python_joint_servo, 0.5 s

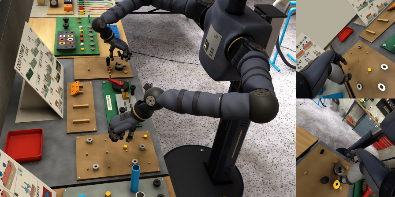R joints 90 45 -106 80 114 -104 -143, 469 -303 64, 0 0 -100, -100 4 0, 58, tips 15 10 124, 23 84 125, 7 83 125, -10 40 66, -21 39 60. L joints 108 69 -119 107 71 -44 36, 555 333 111, -1 0 -100, -98 19 1, 19, tips 15 -23 124, 15 -71 126, 6 -44 74, -10 -41 66, -22 -39 60. Torso joints 709. Base. Camera 685 1108 890, -21 -77 -60, -97 21 8
right.servo_j([1.567, 0.788, -1.848, 1.397, 1.998, -1.815, -2.498])
right.gripper.move(0.058)
right.move_thumb(0.015, 0.010, 0.124)
right.move_index(0.023, 0.084, 0.125)
right.move_middle(0.007, 0.083, 0.125)
right.move_ring(-0.010, 0.040, 0.066)
right.move_little(-0.021, 0.039, 0.060)
left.servo_j([1.881, 1.207, -2.085, 1.867, 1.237, -0.769, 0.633])
left.gripper.move(0.019)
left.move_thumb(0.015, -0.023, 0.124)
left.move_index(0.015, -0.071, 0.126)
left.move_middle(0.006, -0.044, 0.074)
left.move_ring(-0.010, -0.041, 0.066)
left.move_little(-0.022, -0.039, 0.060)
torso.move(0.709)
base.move(0.000, 0.000, 0.000)

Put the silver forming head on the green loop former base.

right.servo_j([1.552, 0.807, -1.845, 1.374, 2.046, -1.769, -2.414])
right.gripper.move(0.059)
right.move_thumb(0.015, 0.009, 0.124)
left.servo_j([1.883, 1.208, -2.084, 1.868, 1.239, -0.771, 0.631])
left.move_index(0.015, -0.071, 0.125)
left.move_ring(-0.010, -0.040, 0.066)
left.move_little(-0.021, -0.039, 0.060)
